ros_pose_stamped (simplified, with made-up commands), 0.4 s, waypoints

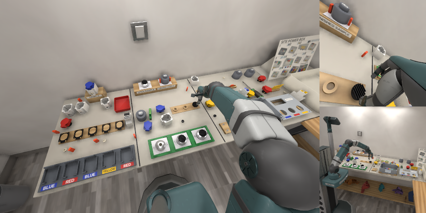R 314 620 74, 0 0 -100, 40 92 0, 34, tips 15 13 124, 15 80 126, 7 44 74. Base. Head 76 55. Camera -43 243 633, 14 56 -82, 97 -24 0
pose: {position: {x: 0.3139, y: 0.6200, z: 0.0745}, orientation: {x: -0.205, y: -0.979, z: 0.002, w: 0.001}}
gripper: {position: 0.0344}
thumb: {thumb_x: 0.0148, thumb_y: 0.0128, thumb_z: 0.1245}
index: {index_x: 0.0151, index_y: 0.0804, index_z: 0.1259}
middle: {middle_x: 0.0065, middle_y: 0.0439, middle_z: 0.0740}
base: {forward: 0.0000, left: 0.0000, turn_left: 0.000}
head: {pan: 1.328, tilt: 0.959}

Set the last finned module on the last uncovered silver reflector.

pose: {position: {x: 0.3123, y: 0.6181, z: 0.0228}, orientation: {x: -0.204, y: -0.979, z: 0.000, w: 0.001}}
gripper: {position: 0.0339}
thumb: {thumb_x: 0.0148, thumb_y: 0.0126, thumb_z: 0.1245}
index: {index_x: 0.0151, index_y: 0.0809, index_z: 0.1259}
middle: {middle_x: 0.0065, middle_y: 0.0432, middle_z: 0.0733}
base: {forward: -0.0001, left: 0.0000, turn_left: 0.000}
